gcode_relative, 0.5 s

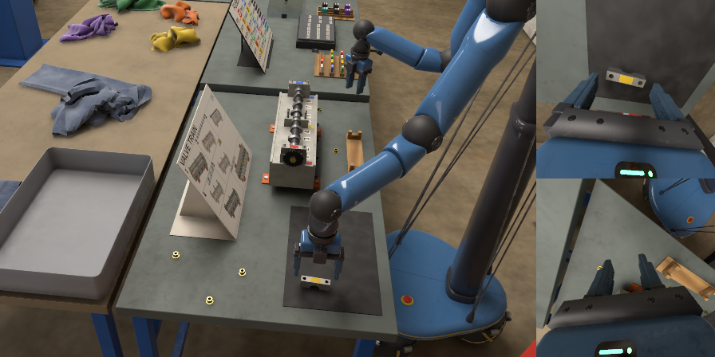R 450 -215 128, 0 0 -100, -82 58 0, 44. L 392 648 58, 0 0 -100, -98 -20 0, 91. Base. Camera 291 1520 1057, 21 -75 -63, -96 -29 4

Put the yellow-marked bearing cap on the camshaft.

T2 G91 G1 X-0.4 Y-1.4 Z-32.1 A0.1 B0.0 C-3.4 S90.6
